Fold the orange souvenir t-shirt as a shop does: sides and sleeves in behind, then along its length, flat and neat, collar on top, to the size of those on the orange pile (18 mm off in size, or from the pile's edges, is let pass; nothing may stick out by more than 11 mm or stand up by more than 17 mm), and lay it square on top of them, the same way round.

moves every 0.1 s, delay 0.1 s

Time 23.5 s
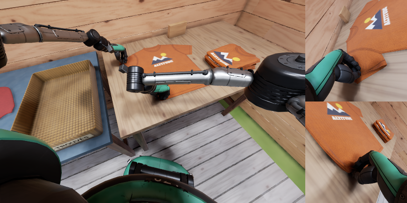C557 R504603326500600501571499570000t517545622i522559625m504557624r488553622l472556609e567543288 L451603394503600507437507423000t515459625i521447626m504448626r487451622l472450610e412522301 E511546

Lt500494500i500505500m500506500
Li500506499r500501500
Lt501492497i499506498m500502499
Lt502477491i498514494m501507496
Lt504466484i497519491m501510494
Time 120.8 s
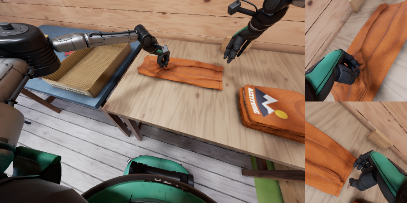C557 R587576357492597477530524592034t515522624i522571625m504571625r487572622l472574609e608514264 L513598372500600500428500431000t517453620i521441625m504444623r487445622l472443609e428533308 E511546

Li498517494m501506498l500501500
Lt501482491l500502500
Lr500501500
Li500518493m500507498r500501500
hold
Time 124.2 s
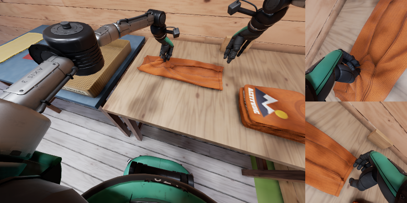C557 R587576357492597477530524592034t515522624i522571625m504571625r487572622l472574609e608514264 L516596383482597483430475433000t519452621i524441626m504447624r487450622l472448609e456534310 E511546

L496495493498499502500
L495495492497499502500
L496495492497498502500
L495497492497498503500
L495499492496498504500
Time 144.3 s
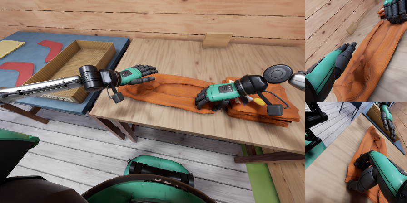C557 R558601306498600501402498520046t515516624i521577626m504577626r487577622l472579610e627536235 L487592331520596519426528439029t555396575i527357597m505347601r482355597l460377585e383542271 E511546

L519483511495507505500
L518487510496506504500
Rm501501500 L515489510497505503500
L513492508497503503500
L509494506498502502500
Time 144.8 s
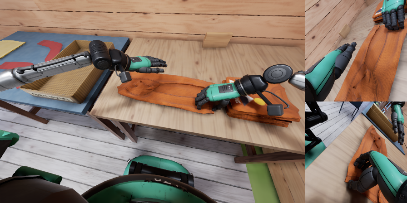C557 R558601306498600501402498520046t515516624i521577625m504577625r487577622l472579610e627536235 L495586336515598510419518445029t555396575i527357597m505347601r482355597l460377585e391543283 E511546

hold
hold
hold
hold
Ri499500500m500501500 Lt511508504i499505506m500502503
Lt523533520i497514514m500513512r501506506l501501502
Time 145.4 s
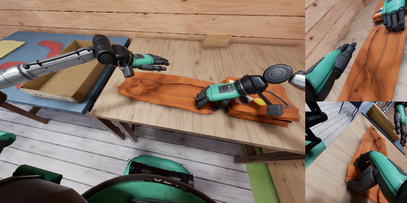C557 R558601306498600501402498520046t515516624i521577625m504577625r487577622l472579610e627536235 L496585337514599509418517445029t555396575i527357597m505347601r482355597l460377585e392544284 E511546

Lt515563538i495528523m499524518r503512511l504506507
Lt481586545i495530520m499537519r504528520l508512513
R500501500 Lt442588531i497520512m500534512r504527518l509514513
Lt448557514i499513506m500523506r503523512l507510509
Lt464530500r502514505l504504504
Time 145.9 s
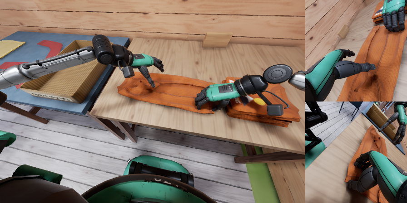C557 R558601306498600500402498520046t515516624i521577625m504577625r487577622l472579610e627536235 L496585337514599509418517445089t539493626i521389622m504388624r486383618l469390598e392544284 E511546

Rm499500501 Lt487512497l502504503
Lt493505498
Lt497500500i500503501m500503500r500503500l501504503
Ri501500500 L503499500500501500500t498500500i500501500m500502500r500501500l501502501
Rm500501500 L508499501500503500500t499498501i500503501m500503500r500503500l501503502
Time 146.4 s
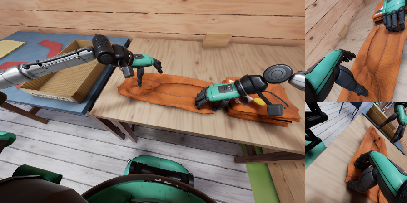C557 R558601306498600500402498520046t515516624i521577625m503577625r487577622l472579610e627536235 L496585337514599509418517445096t515511623i521395624m504395625r488395621l472396602e392544284 E511546

L512498501500504501500t500499500i500501500m500501500r500501500l500501500
L515498501500505501500t500501500i500502501l500499500
Rm501501501 L518497501499506501500t500497501i500502501m500501500r500502500l500501501
L519497502499506502500r500501500l500498499
Ri500500501 L522497502499507502500r500504500l500503502
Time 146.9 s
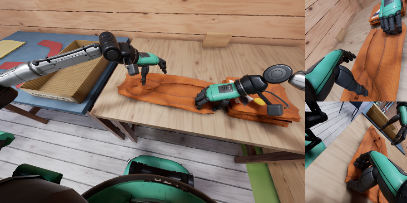C557 R558601306498600501402498520046t515516624i521577625m504577625r487577622l472579610e627536235 L503584337514599507413515452096t515510624i521398625m504396625r488397621l472397603e399545290 E511546

Rm500501500 L524498502500508502500t500489502i500505501m500502500r500505500l500505502
L526498502500509502500t500498500i500500499m500503500r500503500l500502501
L527498502500509502500t500498499i500502499m500505500r499503500l500502501
L529498502499509502500t500500499i500502499m500505500r499504500l500501501
Ri500501499 L531498502499510502500t500498499i500505500m500505500r500505500l500501500
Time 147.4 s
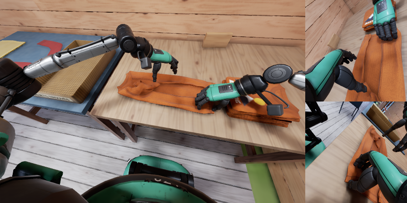C557 R558601306498600501402498520046t515516624i521577626m504577625r487577622l472579610e627536235 L516583338511599505407512465087t515503625i521401625m504401625r488402621l472401605e411547299 E511546

L532498502499511502500t500495500i500506500m500505500r500506500l500502501e531498516
L532499502500511502500t500495500i500506500m500505500l500504502e533497515
L532499502500511502500t500495500i500505500m500505500r500506500l500505502e534497513
L532500501499511502500t500495500i500505500m500505500
L532499502499511502500t500495500i500506500m500505500r500505500l500504501
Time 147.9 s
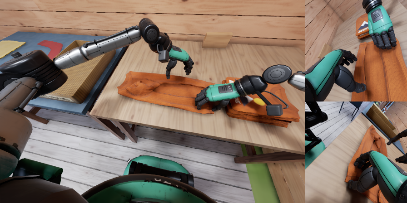C557 R558602306498600501402498520046t515516624i521577625m504577625r487577622l472579610e627536235 L532583339507600502402508484073t515497624i521410625m504408625r487410621l472407608e428546307 E511546

L532500502500511502500t500495500i500505500m500505500r500504500l500505501
L532501501500511502500t500495500i500505500m500505500r500504500l500505501
L531503501500510501500t500499500i500501500m500501500r500503500l500504500
Ri499500501 L529505501500510501500t500491500i500506500m500502500r500503500l500504500
L528507501501510501500t500498500i500503500m500503500l500502500
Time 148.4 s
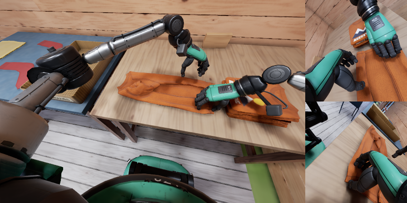C557 R558602306498600501402498520046t515516624i521577625m504577625r487577622l472579610e627536235 L547584340504600499400504502061t515491624i521416625m504414625r488416621l472414609e447546309 E511546

L526509501501510501500t500496500i500503500m500505500r500503500l500502500
L525510501501509501500m500501500r500503500l500502500
Rm500500501 L522511501500508500500t500490499i500505500m500501500r500503500l500503500
Ri500501500 L521510500500507500500t500498500i500502500m500503500
L518510500500507500500t500497500i500502500m500502500r500502500l500502500
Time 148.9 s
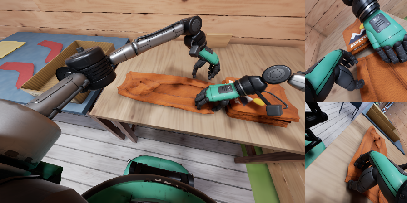C557 R558602306498600500402498520046t515516624i520577626m504577625r487577622l472579610e627536235 L560589340503600499402503519048t515483624i521422625m504417625r488420621l472418609e464547307 E511546

Ri501501499 L517508500501506501500t500490498i500507499m500506499r500502500e525494494
L514508500501505501500t500501500i501500500m499500500e522492495
L512506501501504500500t500497500i500502500m500502500e520492495
Rm500501500 L508504500500503500500t500507501i500497501e514495496
L504501500m500502500
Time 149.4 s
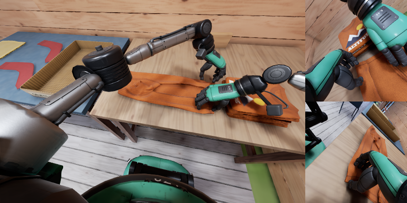C557 R558602306498600501402498520046t515516624i521578625m504577626r487577622l472579610e627536235 L567593340502600499404502528042t515480624i521424625m504421625r488422621l472420609e475544304 E511546

Lt500504500
hold
Ri500500501
hold
L500502500
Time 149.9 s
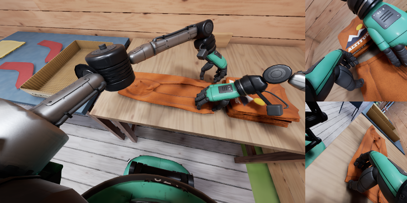C557 R558602306498600501402498520046t515516624i521577626m504577625r487577622l472579610e627536235 L568593340502600499404502528046t515484624i521423626m504423625r488422621l472420609e475544304 E511546

L500504500500501500500
L501507500e503499499
L502508499500501500500e504498499
L502509500500501500500
R500502500 L501510499500502500500
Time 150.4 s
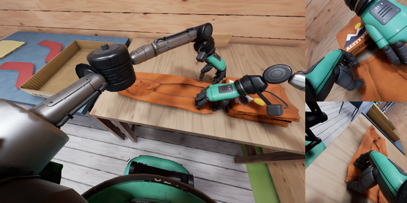C557 R558602306498600501402498520046t515516624i521577626m504577625r487577622l472579610e627536235 L568596340502600499405502530046t515484624i521423626m504423625r488422621l472420609e477544304 E511546

L501511499500502500500
L501511499500502500500
L502510500
L501509500500501500500
L501507500500501500500
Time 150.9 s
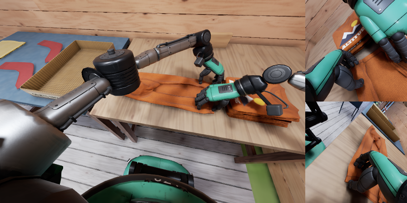C557 R558602306498600501402498520046t515516624i521577626m504577625r487577622l472579610e627536235 L569602339502600499405502532046t515484624i521423626m504423625r488422621l472420609e480546302 E511546

Ri499500500 L501506500
hold
Ri500500499 Lt499499500
Ri500501499
Rm500501501 Lt499498501i500499500m500499501
hold
R501502500500500501500t500500501 Li500498500
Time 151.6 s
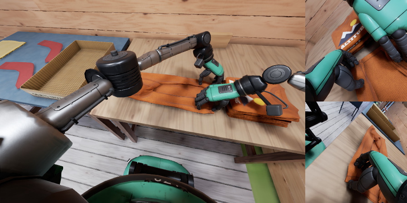C557 R558602306498600501402498520046t515516624i521577625m504577625r487577622l472579610e627536235 L569602340501600499406502533046t515485624i521424626m504423625r488422621l472420609e481546301 E511546

R501503500500500502500m500500501r500499500 L500504500t499497500i500500499m501500500l500501500
R501503500500500503500t500501500m500499500r500496500l500496500 Lt500495499i500503499m500501499r500505500l500506500
R500503500t501513498i500494500m500496499r500494500l500494500 L499504501t500488498i500507499m500503499r500507500l500508500
R499503501t502525494i500488499m500493498 L498504501t501477495i500512499m500506499
R497503501t503533490i500483497m501490497 L498503501t503468491i500516497m500508498
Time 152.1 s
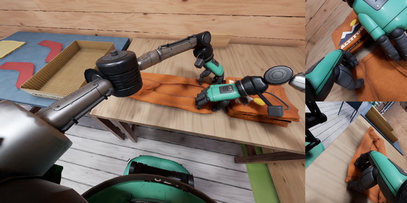C557 R558602306495600501402495520038t515522624i520575625m504575625r487573622l472575610e627537235 L569602340501600500406501533038t515480624i521427625m504425624r488427621l472426609e481546302 E511546

Rt502526491i500484496m501490498r500496500l500496500 L498503501t503472491i499515496m500509498r500504500l500503500
R498501500t501514495i500488497m500492499r500494500l500494500 L497502501i499512497m500508499r500506500l500505500
Rt500506499i500491498m500494500r500494500l500493500 L497501501t500492498i500509498m500507500r500507500l500506500
R498501500t500503500i500492499m500495500r500494500l501494500 L497501502t500496499r500506500l501506500
R498501501t500505499i500491499m500495500r500495500l501495500 L497501502t500494499i500509498m500505500r500505500l501505500
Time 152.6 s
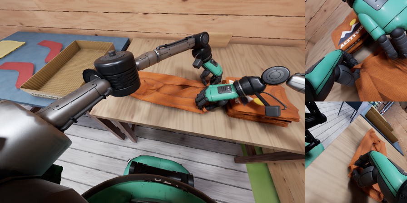C557 R557602306495600501402494520003t517545618i521563623m504564623r487566622l472567610e627537235 L568603340502600499406502533004t517456619i521438623m504436623r488435621l472433609e479547302 E511546

R498501501t500503500i500493499r500496500l500496500 L497502501t500497500i500508499r500504500l500504500
R498501501t500507498i500492498m500495499r500496500l500497500 L497502501t500493498i499509498m500504499r500503500l500503500
R497502501l500497500 L497502501t500493498i500510498m500504499r500503500l500503500
Rt501514494i499489496m500494498r500497500 L496502502t501487495i499513496m500506499r500503500l500503500
R497502500l500498500
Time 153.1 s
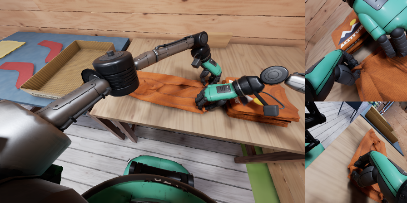C557 R556602306495600501402494520003t517543620i521561624m504561624r487560622l473562610e626537236 L567602340502600499406502533003t517457620i521439625m504438624r488441622l472439609e478547303 E511546

Rt502516493i499487496m500493498 L496503502t501483492i499515494m501507498r500502500l500502500
R497502501t502517492 L496503502t502482491i500517494m501508497r500502500l500502500
Ri500486495r500499500l500499500 Lt502481491r500502500
R497502501t502519492i500485495m501492498r500498500l500498500 L497503502r500502500
R497502501 L497503502m500508497r500502500l500501500
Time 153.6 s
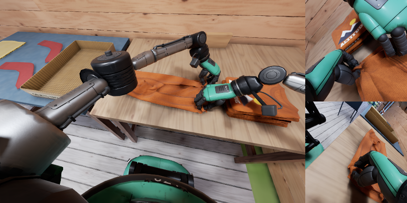C557 R555602307495600501402494520002t516544620i520560624m504560624r487558622l472560610e626537237 L566602341502600499406502533002t517457621i522439625m505440624r488443622l472442609e477547303 E511546

R497502501t502519491r500498500 L496503501i498518493l500501500
Rt502520490i499483494m500491497r500498500l500498500 L496503501t501480490
Lm500508497r500501500l500501500
Rt502521490
Rr500498500l500499500
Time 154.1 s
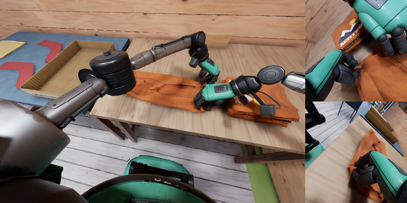C557 R554602307495600501402494520001t516544621i520560625m504558625r487555622l472556610e626537237 L565602341502600499406502533001t517456621i520439625m504441625r487445622l472443609e476547304 E511546

Ri500482493m501491496l500499500 Li500519493r500501500
hold
Li499519493m501508497
Rt502522489 Lm501509497r500501499l500501500
Lt501479490
Li499519493r500501500
Lr500501500
Lt502478489m500509496r500502500l501501500
Li499520492
R499501501 L499501502
R498498501500500499500 L498498502e497495502
R498494501 L497494502e494493503
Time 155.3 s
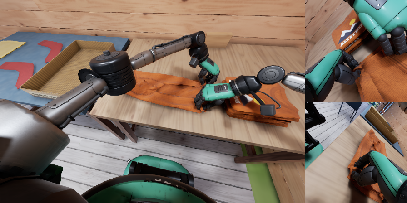C557 R554602307495600501402495520001t516544621i520560625m504558625r487554622l472556610e626537237 L565602341502600499406502533001t517457621i521440626m504442625r487447622l473445609e476547304 E511546

R497490501499500498500l500499500 L496490501500499499500e491494505
R496486501499500498500 L496486500
R495484501500500498500 L495484500500499499500
R494484501500500498500 L494484501500499499500
R492483502499500497500e498491508 L493483502499499498500
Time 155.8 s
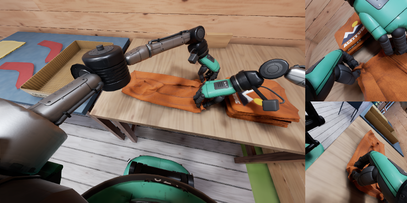C557 R552596307498600501402498520001t517544621i520560625m504559625r487554622l472555610e626535239 L563596341503600499405503532001t517457621i521440626m504442625r487447622l473445609e470544306 E511546

R490482503499500496500e496489512 L490482503499499497500
R488481503499501495500 L488481503499499497500
R486480503499501495500 L486481504499500497500
R485481504499501495500 L485481504498500496500
R484482505499500495500 L484482505498499496500
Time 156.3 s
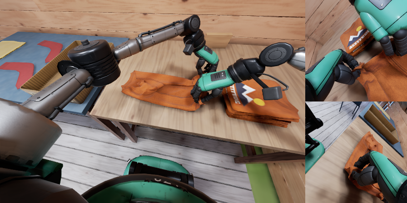C557 R547587308505600499402505521001t517544621i520560625m504559625r487554622l472555610e623530245 L558587343508600498405508531001t517457621i521440626m504442625r487447622l473445609e462542309 E511546

R483484506499501495500 L483485505499499497500
R482486506499501495500 L482487505499499497500
R482488505499501496500 L482488505498500497500
R482489505499500496500 L482489505498500496500e480498502
R482490505499500496500e487489519 L482490504499500496500
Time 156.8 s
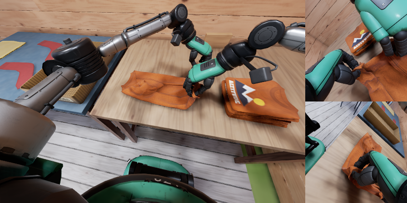C557 R539580311513599497403513522001t516544621i520560625m504559625r487554622l472555610e618526255 L550580345514599495406515529001t517457621i521440626m504442625r487447622l473445609e452542310 E511546

R483492505499501496500e486488518 L482492505499499497500
R483493505500501496500m500490496 L483493504499499497500
R485494504500501497500 L484495504
R486496503500500497500 L486497504499500498500
R488497503499500498500r500499499 L488496503499500498500
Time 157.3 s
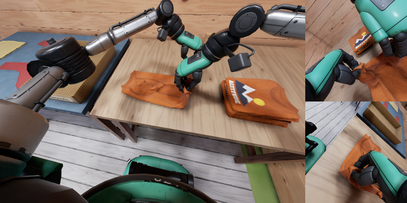C557 R531576313520598496405520523001t516543621i520560625m503558625r487554622l472555610e611522263 L541577348519598495406520528001t517457621i521440626m504442625r487447622l473445609e444542310 E511546

R489498503499500498500t502523489 L490497503499500498500
R493498502 L493498502
hold
R500499500i500481493r500499500l500499500
Rm501490496 L500500499
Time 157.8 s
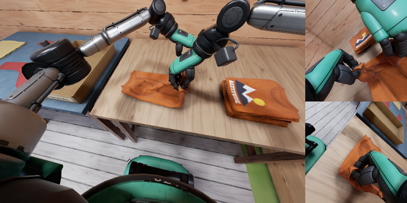C557 R527575315522597495405523523001t516544622i520560625m503558625r487553621l472555610e608521266 L538576349521597493407522528001t517457621i521440626m504442625r487447622l473445609e442543310 E511546

hold
Rt502524488m501489495
Rr500499500
R500500499i497481492l500499500
Rm502489495
hold
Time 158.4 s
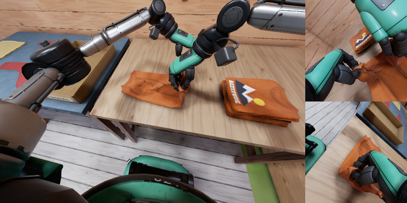C557 R527575314522597495405522523000t517543622i523560626m503558626r487552622l472554610e608521266 L538576349521598493407522528001t517457621i521440626m504442625r487447622l473445609e441543310 E511546

hold
hold
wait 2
B500507500
B501520500
B501536500
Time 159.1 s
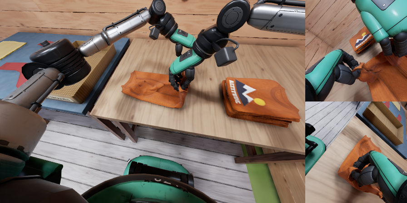C557 R527575315521598495405522523000t517543622i522560626m504558626r487552622l472553610e607521267 L537576349521598494406522528001t517457621i521440626m504442625r487447622l473445609e440543310 E511546

B501549500
B501555500
B502553499
B502543500
B501529500
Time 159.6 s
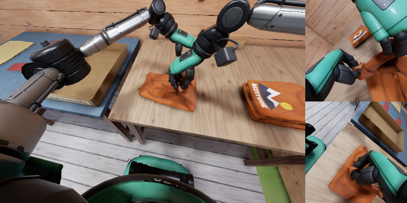C557 R527575314522597495405523523000t517543622i522560626m504558626r487552622l472553610e610521266 L538576349522597493407523528001t517457621i521440626m504442625r487447622l473445609e443543309 E511546

hold
hold
hold
hold
hold
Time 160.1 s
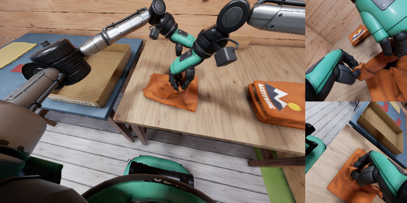C557 R527575314521598495405522523000t517543622i522560626m504558626r487552622l472553610e607521266 L537576349521598493407522528001t517457621i521440626m504442625r487447622l473445609e441543310 E511546

hold
hold
hold
hold
hold
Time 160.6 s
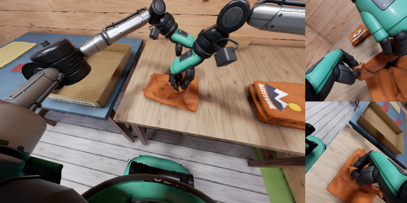C557 R527575314522597495405522523000t517543622i522560626m504558626r487552622l472553610e608521266 L538576349521598493407522528001t517457621i521440626m504442625r487447622l473445609e441543310 E511546

hold
R499500500 L499499500
R496500501500500499500 L496500502500500499500
R491500503499501497500 L491500504499500498500
R486500505499501496500 L486501506499500496500
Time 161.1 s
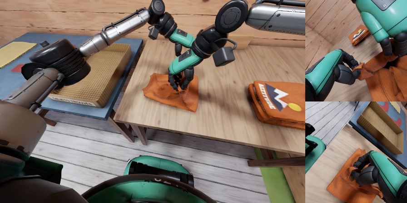C557 R525575315523597494406524523000t517543622i522560626m504558626r487552622l472553610e606520268 L536576349522597493407523528001t517457621i521440626m504442625r487447622l473445609e440543310 E511546

R483501507499501495500 L483501508499501495500
R480502508499501495500 L481502509499501495500
R479503508499501494500 L481503509498500495500
R479504509499501493500 L479504509498500494500
R478504509499501492500e470492517 L479505509498501493500
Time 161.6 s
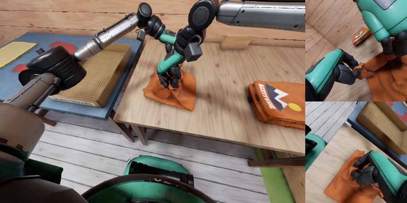C557 R516577319532594491409534524001t517543622i522560626m504558626r487552622l472553610e595518277 L527577354531595490410533528001t517457621i521440626m504442625r487447622l473445609e435547308 E511546

R478507509498502492500e467494517 L480507509498501493500m500509496
R480510508498502492500e468497515 L481511509498501494500
R482513507498502493500e470501513 L483513508498501494500
R484515507498501493500 L484516507498501494500
R486516506499501494500 L487517506498500494500
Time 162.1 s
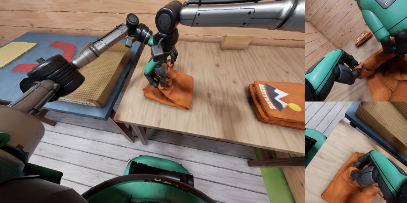C557 R507582323544589487415546525001t517543622i522559626m504558626r487552622l472553610e579518284 L519583358542590487415544528001t517456621i521439626m503442625r487447622l473445609e432552306 E511546

R488516505499501494500 L489517505498500495500
R491513504499501495500 L492514503498501496500
R493510503499501497500 L494510502499501497500l500501500
R497505501 L497506501
R499502500500500499500
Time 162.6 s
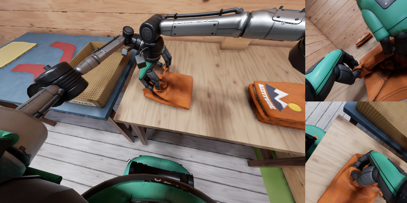C557 R503588325550585484419553525001t517543622i522559626m504557626r487552622l472553610e570520287 L515589359547587484418550527001t517456621i520439626m503442625r487447622l473446609e433556305 E511546

hold
hold
hold
R499502500 L499502499
R498504499 L498505499
R496507499500500499500 L496508499
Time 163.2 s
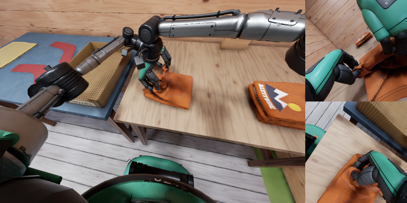C557 R503589325551585484419553525001t517543622i522559626m504557626r487552622l472553610e570521287 L514590359547587484418550528001t517456621i520439626m503442625r487447622l473446609e433556305 E511546

R495509499500500498500 L495509500
R494510499499500498500 L494511499
R494511498499500498500 L494512499e496502499
R494511498 L495511499e496502499
R495510499500500498500 L495510499e498502499
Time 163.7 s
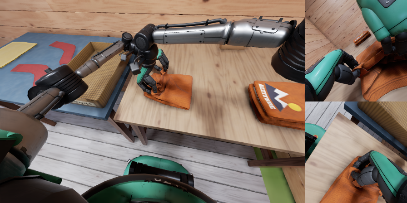C557 R500594324553583483421556525001t517543622i522559626m504557626r487552622l472553610e565523288 L512595359547587484418550527001t517456621i520439626m503442625r487447622l473446609e432558304 E511546

R496507499 L496509499
R497505499500500499500 L496506499
R498504499 L498503499
L500501500
hold
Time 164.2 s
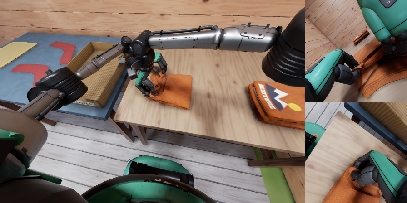C557 R499597324555582483422557524001t517543622i522559626m504557626r487552622l472553610e563525289 L511598359547587484418550527001t517456621i520439626m503442625r487447622l473446609e432559304 E511546

hold
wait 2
R501498499t502524488i498482493m500490495l500501500 L501499499t502480490i499520492l500499500
R503498499t500514494i498488496m500494497r500503500l500503500 L502499499t500489496i500513495m501505497r500498500l499496500
R503497499t498496500i498499499m500502499r500508500l500509500 L503498499t499506502i501502499m501498500r500492500l500491500
R503498499t498492502i498500500l501506500 L503498499t499511503i501500499l501493500
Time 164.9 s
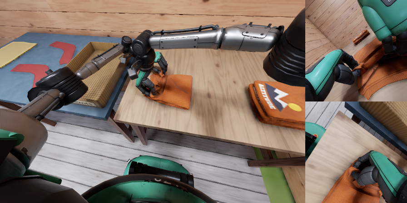C557 R500596324555582483422557524002t517542622i522559626m504558626r487555621l472556610e564524288 L511598359547587484418550527002t517458622i521440626m504441625r487444622l472443609e432559304 E511546

R503497499t498485502i499507500m500508500r500511500l500509500 L503497499t498517503i500493500m500492500r500489500l500492500
R503497499t498490502i500504500m500504500r500504500l500504500 L503498499t499511502i500496500m500497500r500497500l500497500
R503497499t499490501i500507500m500507501r500507500l500507500 L503498498t499510501i500493500m500494500r500493500l500492500
R503498499t500499500i500501500m500501500r500502500l500503500e500495500 L503498498t500501500i500499500m500499500r500498500l500496500
R503498499t501495500i500506500m500506500r500507500l500508500 L502498499t500505500i500494500m500493500r500492500l500491500
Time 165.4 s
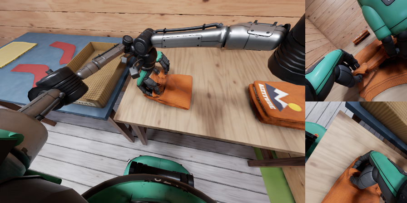C557 R501595323555582483422557524023t514527625i521565626m504566626r487565621l472566610e566523288 L513597358547587484418550527025t515474625i521434625m504434625r487434622l473432609e432559304 E511546

R502497499t501494500i500507500m500506500r500507500l500508500 L502498499t500504500i500494500m500494500r500494500
R501498499m500506500 L502498499i500495500
Ri500503500 Ll500498500
R497499501 L497499501
R494498502 L493498502
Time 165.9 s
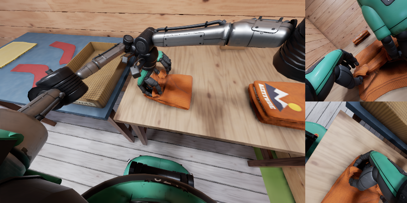C557 R501594323555582483422557525035t515522625i521572626m504572625r487572622l472574610e566522288 L513596358547587484418550527034t514478625i521428625m504428625r487428622l472426609e432559304 E511546

R490497502 L489497503
R488496503 L488495503
R487494504e487505502 L487494504
R487492504e488509502 L487492504
R488491504e489510502 L488491504
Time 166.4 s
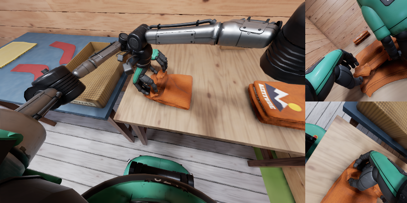C557 R496592325555582483422557525035t515522625i521572626m504572625r487572622l472574610e560524289 L507594360547587484418550527034t514478625i521428625m504428625r487428622l472426609e430557304 E511546

R489490503500500501500e492507501 L490489503500500501500
R491488502501500503500e498506501 L491488502501500503500
R493486501502500505500e504508501 L492486502502500505500
R495485501502500506500e506509501 L494485501502500506500
R496485501502500505500 L496484501502500506500
